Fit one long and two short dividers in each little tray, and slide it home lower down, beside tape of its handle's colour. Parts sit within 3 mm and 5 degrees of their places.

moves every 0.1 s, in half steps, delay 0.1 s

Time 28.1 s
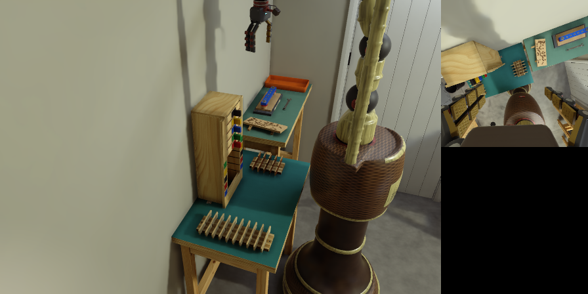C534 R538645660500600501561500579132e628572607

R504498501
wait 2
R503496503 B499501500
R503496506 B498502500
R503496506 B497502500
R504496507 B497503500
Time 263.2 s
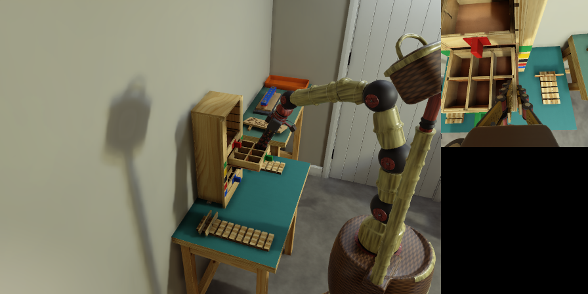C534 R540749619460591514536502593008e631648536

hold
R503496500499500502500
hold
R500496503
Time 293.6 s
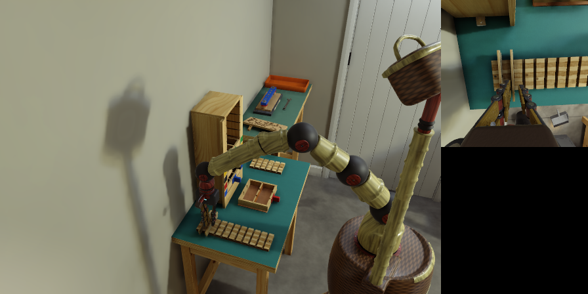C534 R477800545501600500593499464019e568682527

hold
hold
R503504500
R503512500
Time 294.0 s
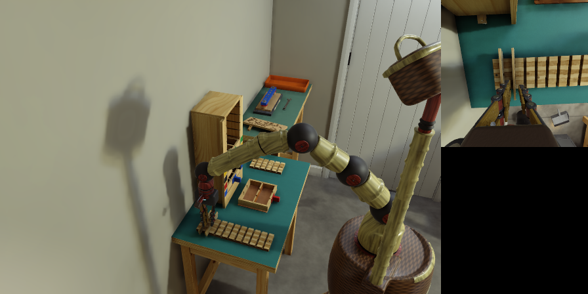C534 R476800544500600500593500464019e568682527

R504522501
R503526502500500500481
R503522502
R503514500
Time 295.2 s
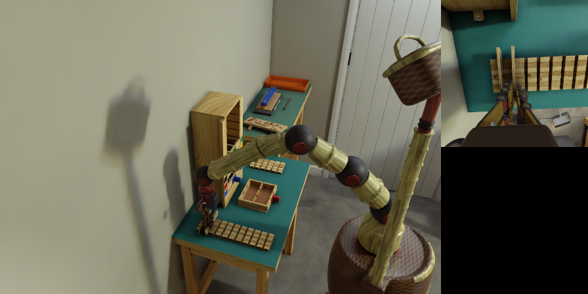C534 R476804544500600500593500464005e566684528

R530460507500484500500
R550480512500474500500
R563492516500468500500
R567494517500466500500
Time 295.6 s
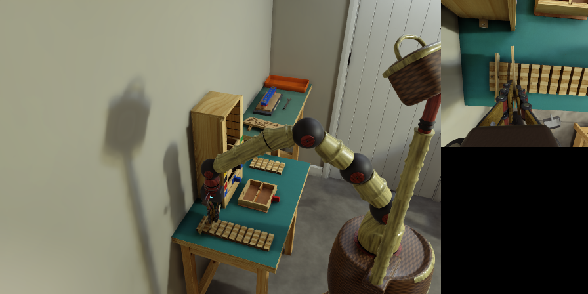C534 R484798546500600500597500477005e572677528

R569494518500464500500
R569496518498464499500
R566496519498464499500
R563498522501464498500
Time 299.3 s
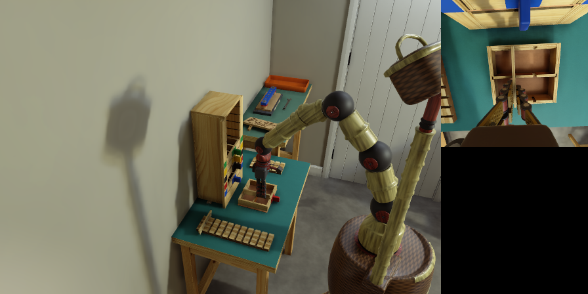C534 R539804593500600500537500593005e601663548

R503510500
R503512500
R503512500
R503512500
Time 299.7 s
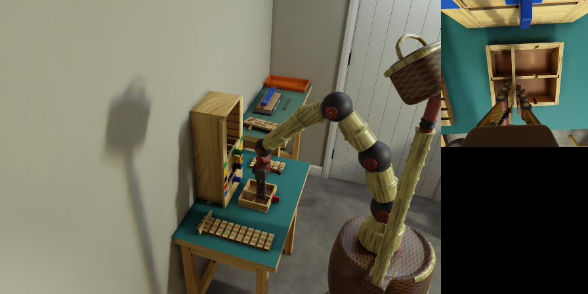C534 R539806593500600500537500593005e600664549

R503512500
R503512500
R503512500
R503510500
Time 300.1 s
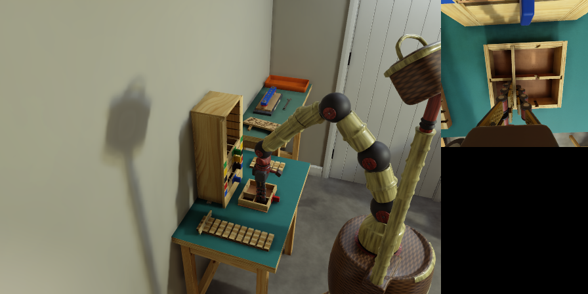C534 R539809593500600500537500593005e599665550

R503508500
R503510500
hold
hold
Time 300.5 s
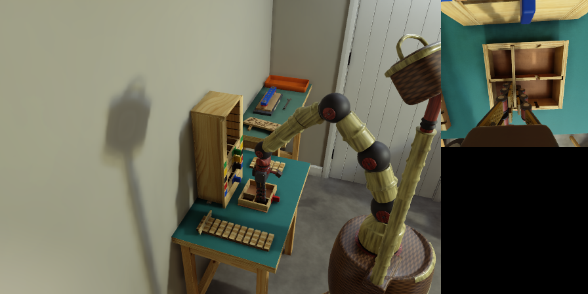C534 R539809593500600500537500593005e598666550

R502498501500500500500
hold
hold
hold
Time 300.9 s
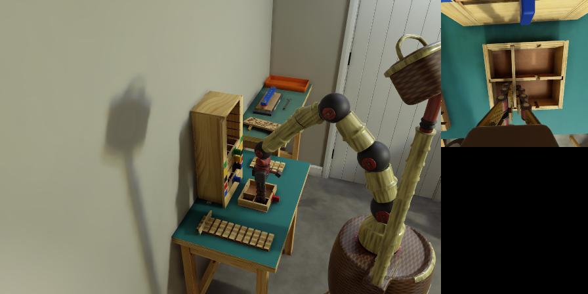C534 R539809593500600500537500593005e599666550

R503496500
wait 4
R503496500500500500513
hold
hold
hold
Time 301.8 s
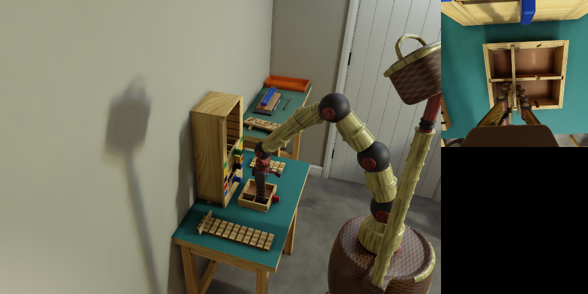C534 R539809593500600500537500593005e599666550

hold
hold
R502494501
R503488500
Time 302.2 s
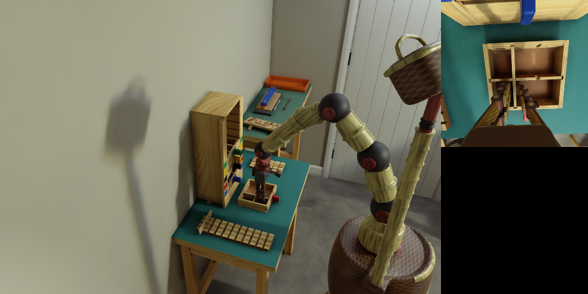C534 R539809593500600500537500593019e599666550

R502474497
R501454496499502502500
R488452489500510500500
R472468477500520500500
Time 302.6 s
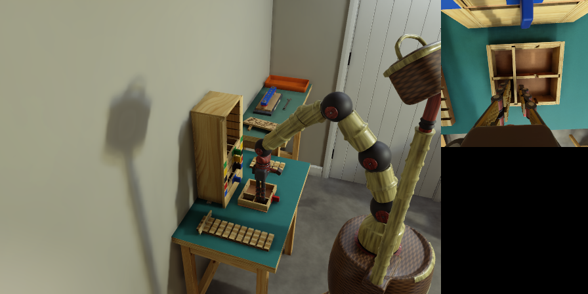C534 R539804592500600500538500593019e601663548

R459486465500528500500
R452496457500534500500
R452498454500536500500
R453496456500536500500
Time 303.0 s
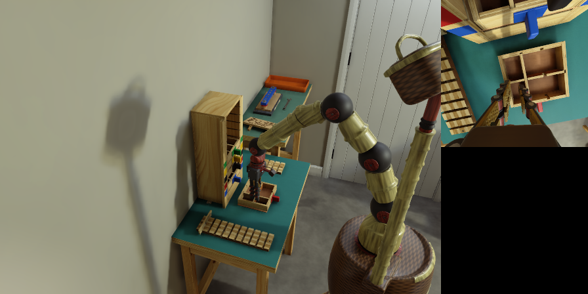C534 R531800586500600500555500583019e599663544

R452496457499536502500
R450498456499536502500
R450498456499536502500
R451496459499536502500
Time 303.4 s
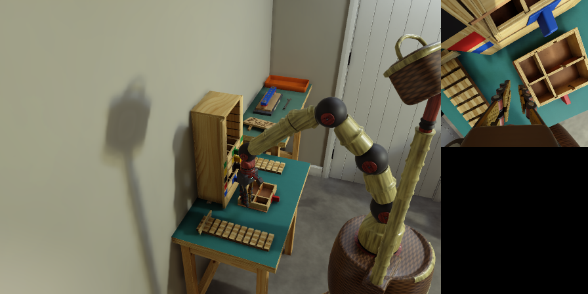C534 R519800576500600500576500565019e593665540

R450496460500536500500
R447496461500536500500
R449498462499536502500
R446496465500536503500
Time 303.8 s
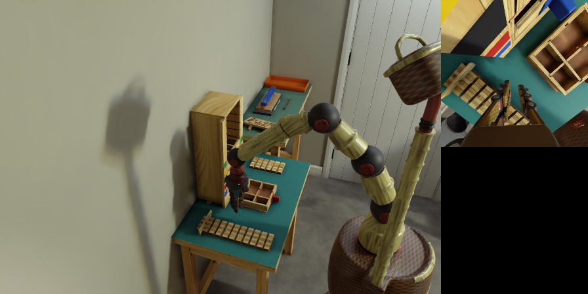C534 R507800566501600500591499542019e586669536

R446496465499534502500
R445496467499534502500
R445498470500536500500
R443498470502536501500
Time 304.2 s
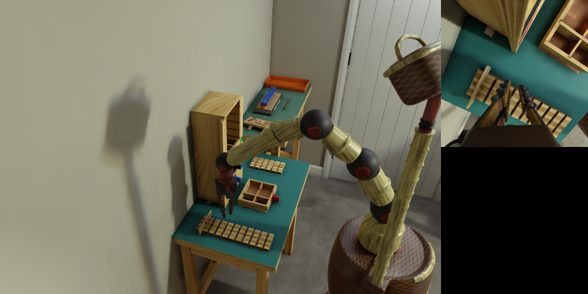C534 R495800559500600500599500516019e579674533

R441496472500536503500
R442496474499536502500
R441496476499536502500
R439498475500534503500
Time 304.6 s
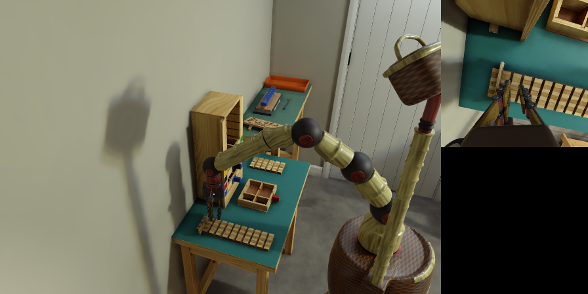C534 R481800552500600500599500488019e571680531

R449498478502530501500
R463496485500522500500
R479494492499514502500
hold
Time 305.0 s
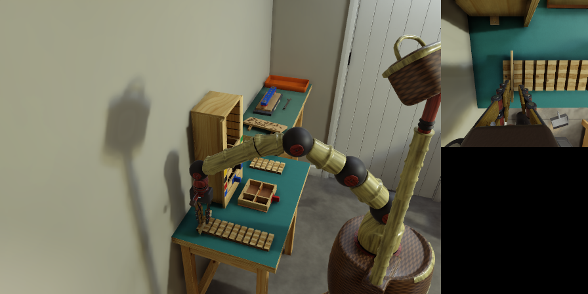C534 R470800548501600501594500466019e564688529

R503496500
hold
hold
R503504500
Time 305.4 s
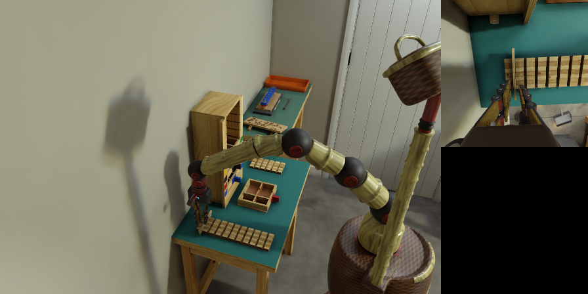C534 R469800547500600500593500464019e563689529

R503514500
R503522500
R503524500500500500481
R504522501
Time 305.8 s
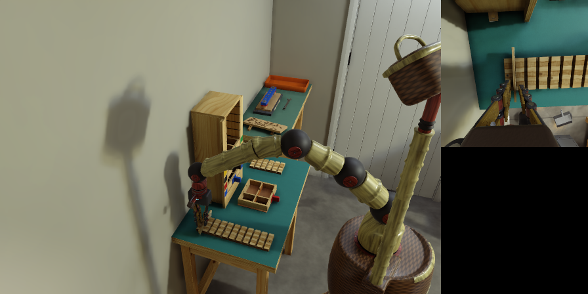C534 R469804547500600500593500464019e562690529

R504516501
R503506500
hold
hold
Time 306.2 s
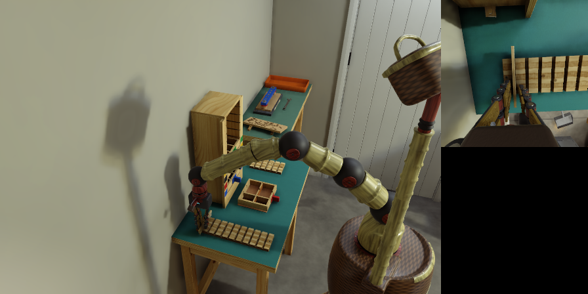C534 R469808547500600500593500464015e561692529

hold
hold
hold
hold
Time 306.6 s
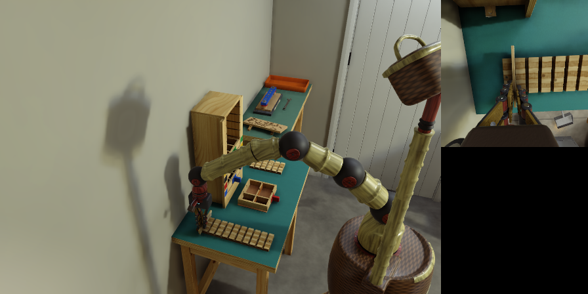C534 R469808547500600500593500464005e561692529

R503482500
R504466501
R506450502502498501500
R512446501500496500500
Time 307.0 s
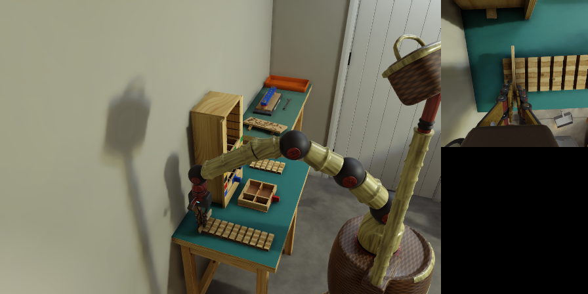C534 R469806547500600500593500464005e562690529

R534460501500488500500
R563482502500478500500
R585492503500470500500
R595492503498464499500
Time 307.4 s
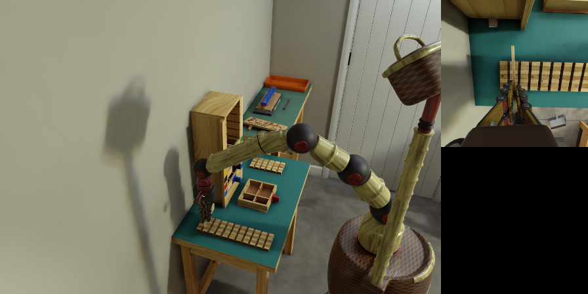C534 R476798548499600501596501473005e569682528

R599494504498462499500
R601498505500464497500
R599496504500464497500
R596496504501462498500
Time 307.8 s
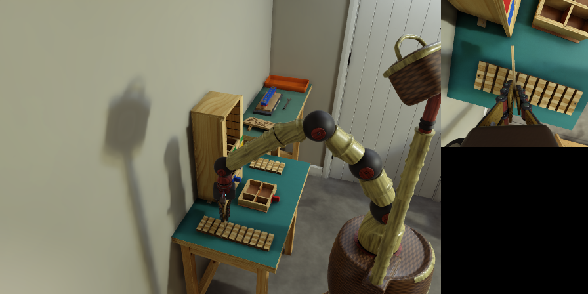C534 R497797548499600500600501500005e582670528

R594496510500464500500
R589496518498464499500
R579496528500464497500
R570498540500464497500
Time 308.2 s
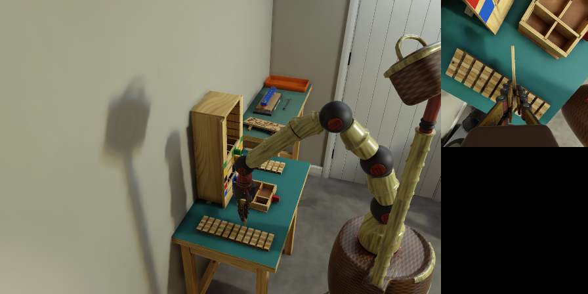C534 R517797551499600500596501528005e595661528

R562500551501462498500
R553500559500462500500
R545500570500464500500
R537500582501464498500
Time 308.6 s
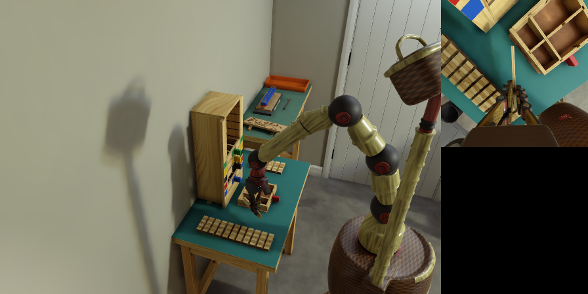C534 R531798561499600499584501554005e603658532

R532500588501462498500
R528500593501462498500
R527500595502464501500
R525502593502464501500
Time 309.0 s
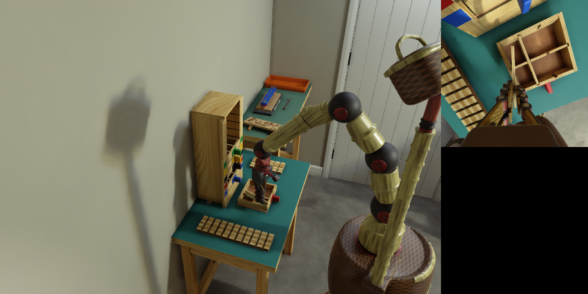C534 R538799580500600499566501575005e604660541

R523500589502464501500
R524500582503466500500
R516500562503476500500
R511498538502486501500
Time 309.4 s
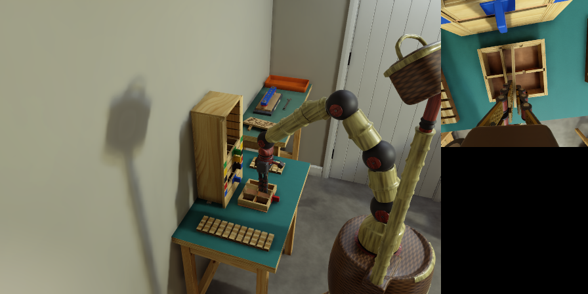C534 R543800600500600499543501590005e605663550

R505498516502492501500
R502496504
R501496498501500498500
hold
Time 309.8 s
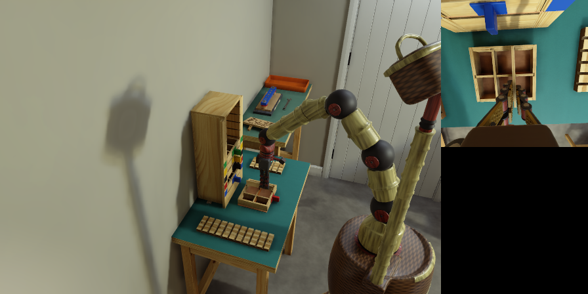C534 R544800605500600500537501593005e605664553

hold
R502498501
R502500501
R503504500
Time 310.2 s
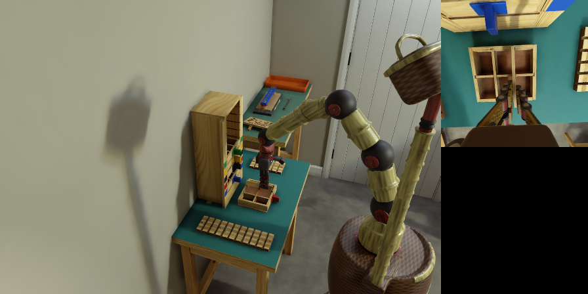C534 R544800605500600500537500593005e605664553

R503506500
R502506501
R502508501
R503508500
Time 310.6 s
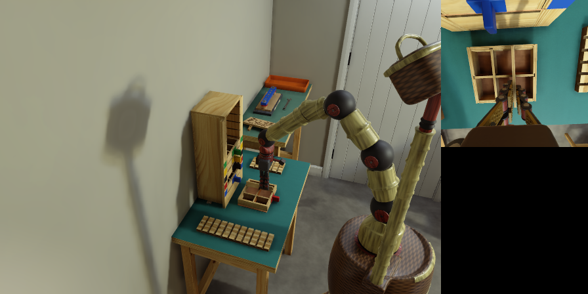C534 R544802605500600500537500593005e604665553

R503508500
R503508500
R503508500
R503510500
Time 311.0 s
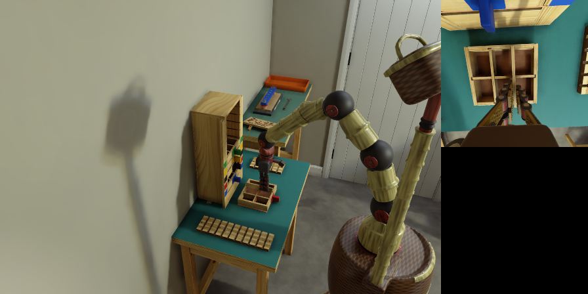C534 R544804605500600500537500593005e603665554

R503512500
R503512500
R503512500
R503514500
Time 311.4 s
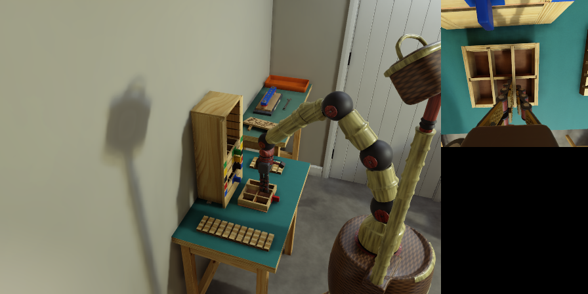C534 R544806605500600500537500593005e603666555

R503512500
R503510500
R503510500
R503512500
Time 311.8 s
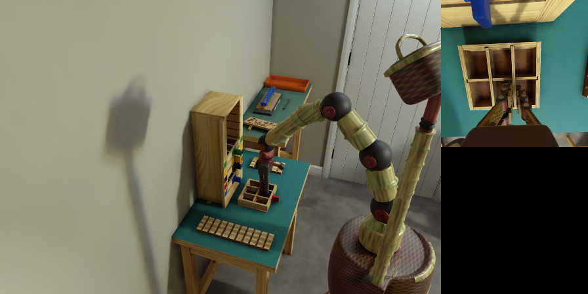C534 R544809605500600500537500593005e602668556

R503510500
R503510500
hold
hold
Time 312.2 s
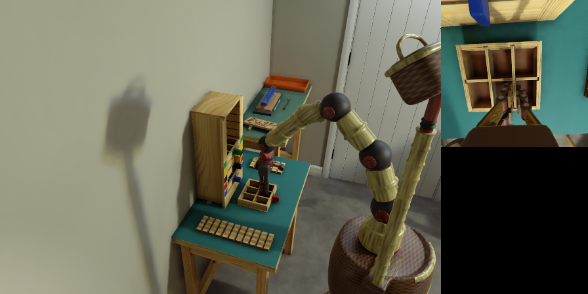C534 R544810605500600500537500593005e601668556

R502498501
hold
hold
hold
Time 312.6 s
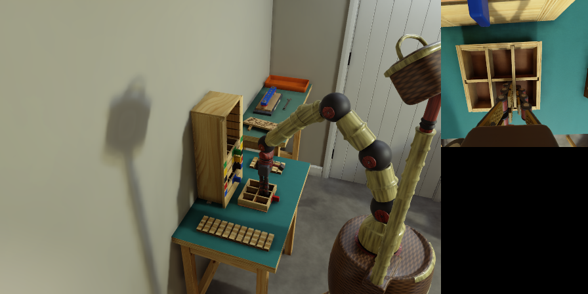C534 R544810606500600500537500593005e601668556

R503496500
hold
hold
hold
hold
R503496500500500500513
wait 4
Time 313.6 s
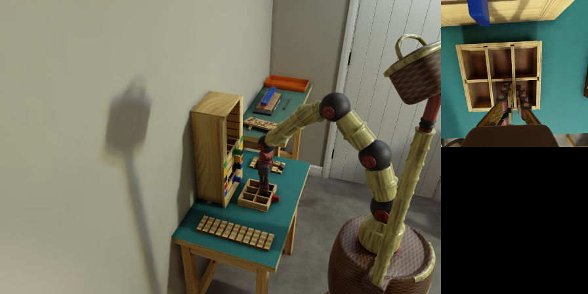C534 R544810606500600500537500593005e601668556

hold
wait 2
R501496498
R501492498
R503480500500500503500
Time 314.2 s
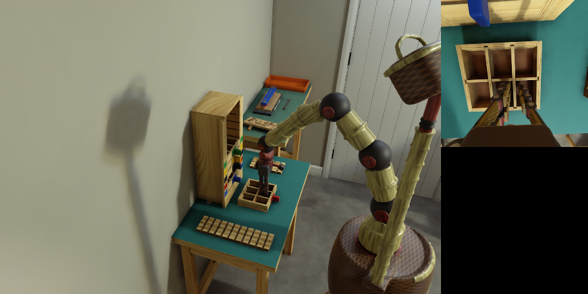C534 R544809605500600500537500593019e601668556

R504460501
R508454506502500507500
R517468515507500518500
R526486522508500526500
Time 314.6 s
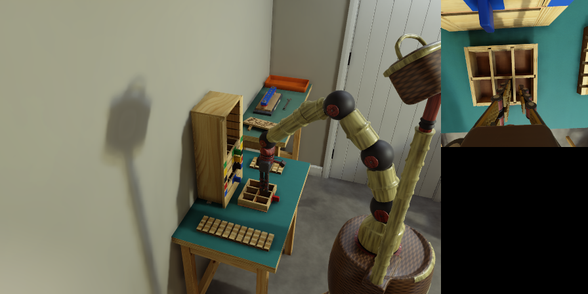C534 R545803606497600501537500593019e605664553

R528494526510500530500
R527496527512500531500
R527496525513500530500
R525496523511500526500
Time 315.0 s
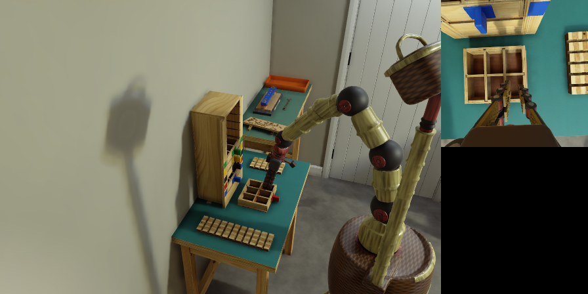C534 R550802611476597508537501593019e616660552

R523496519509500522500
R515498513506500515500
R506498505
R500498500502500501500
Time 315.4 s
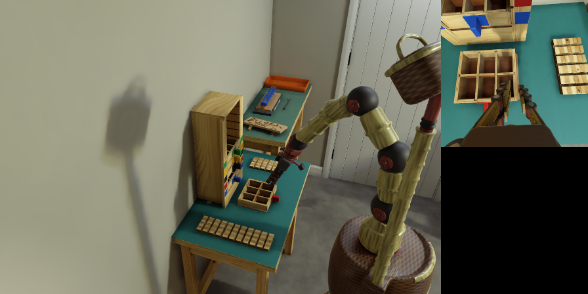C534 R554801616461591515537501593019e623660551

R501498498
hold
hold
hold
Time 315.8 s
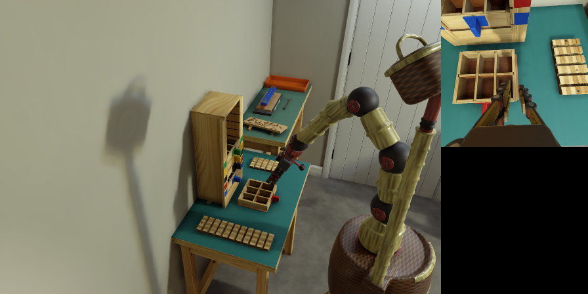C534 R554802616460591515537500593019e623660550

R497506500
R493518502
R489526504
R486528505500500500481
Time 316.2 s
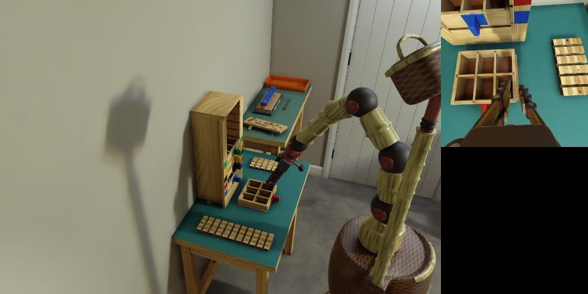C534 R554804616461591515537500593019e622662552

R489524502
R494518501
R497506500
R500500500
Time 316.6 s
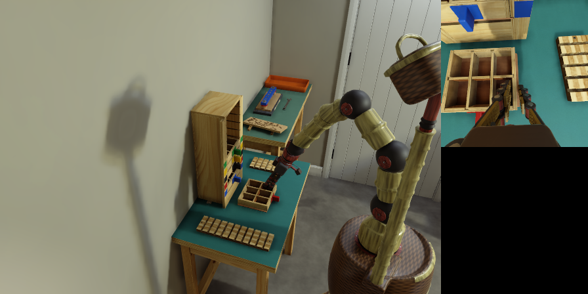C534 R551810617461591515537500593014e619666555

hold
hold
R501484498499500502500
R502470497498498503500
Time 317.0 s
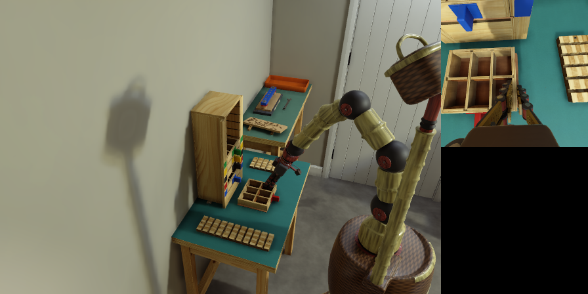C534 R551810617461591515537500593008e618666555

R502444497
R504420495
R501404496
R499402494
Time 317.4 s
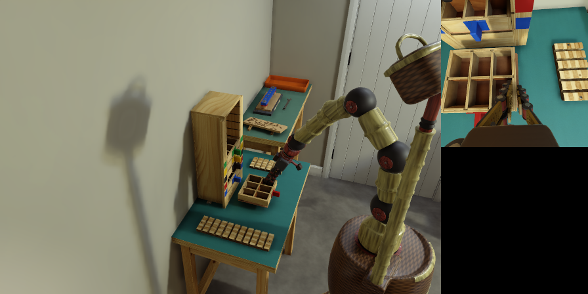C534 R551799617460590514536501593008e622660550

R494418498
R485438504
R467464511
R453484517
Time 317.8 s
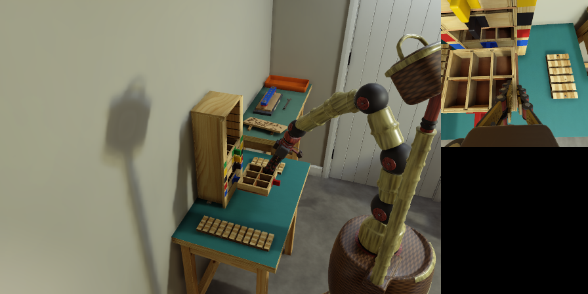C534 R550783616460591514536501593008e627654543

R459496515
R472494511
R488492503
hold
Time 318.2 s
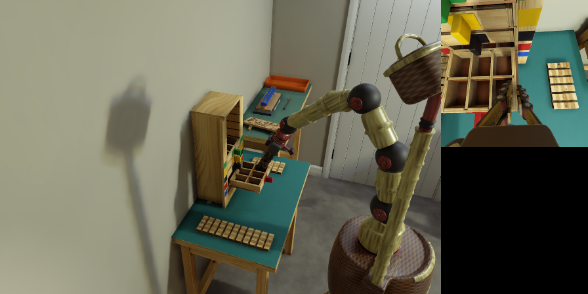C534 R541781620460591514536501593008e623656546

hold
hold
R502496501
R499498502
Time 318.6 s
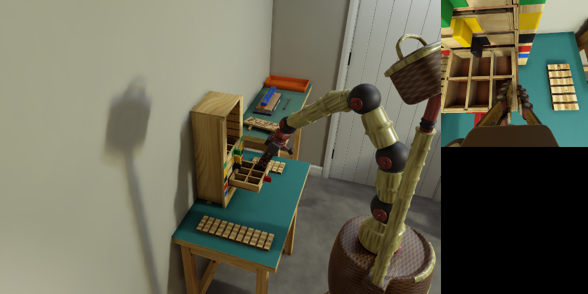C534 R540781620460590514536501593008e623656546

R494500501
R496498499499500502500
R497498500
hold
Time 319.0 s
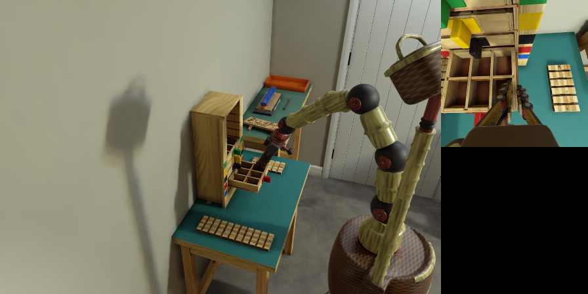C534 R539782620460590514536501593008e622656547

hold
R501496498
R501498498
R500498500
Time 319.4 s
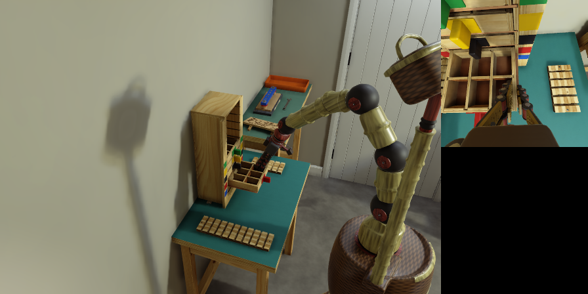C534 R539782620460590514536502593008e621656547

R500498500
R497496500
R494494501
R493494502
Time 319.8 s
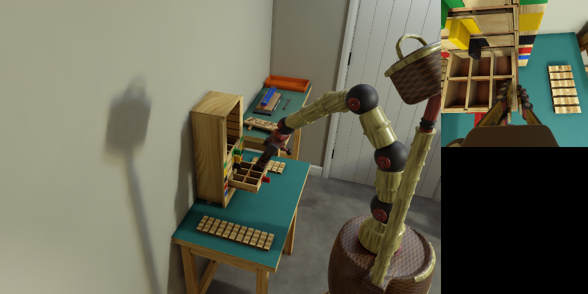C534 R538782620460590514536502593008e621657548

R493494502
hold
hold
hold
